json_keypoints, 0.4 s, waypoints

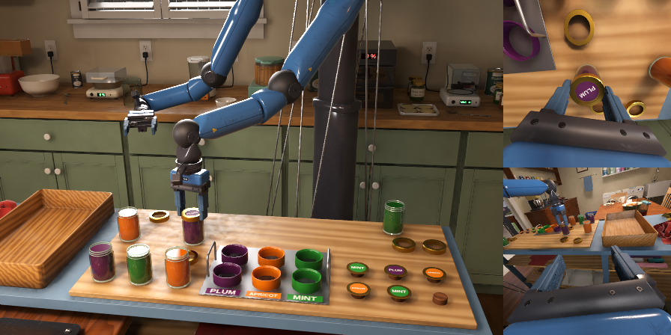R 469 -407 182, 57 81 -17, 82 -58 0, 86. L 628 138 104, 0 0 -100, 41 -91 0, 59. Base. Camera 1359 1242 731, -61 -71 -36, -75 66 -2
{"right": {"points": [400.9, -503.6, 203.2, 425.5, -376.5, 182.4, 512.2, -437.5, 182.2]}, "left": {"points": [628.3, 138.0, 223.6, 644.5, 102.2, 103.5, 611.9, 174.1, 103.6]}, "base": [0.0, 0.0, 0.000]}

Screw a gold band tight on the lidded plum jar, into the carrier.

{"right": {"points": [401.6, -503.6, 202.8, 426.3, -376.5, 182.0, 512.9, -437.5, 181.8]}, "left": {"points": [628.3, 138.1, 220.1, 630.4, 103.8, 100.1, 626.1, 172.7, 100.2]}, "base": [0.0, 0.0, -0.001]}
